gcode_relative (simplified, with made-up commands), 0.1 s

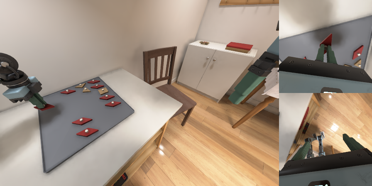R 386 -277 275, 0 0 -100, 0 -100 0, 110. L 529 474 87, 1 0 -100, 96 27 1, 11. Base. Head 0 41. Camera 233 1 422, 75 1 -66, 1 -100 0

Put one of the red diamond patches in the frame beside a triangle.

T2 G91 G1 X-15.3 Y18.4 Z0.1 A0.0 B0.1 C-1.7 S0.4
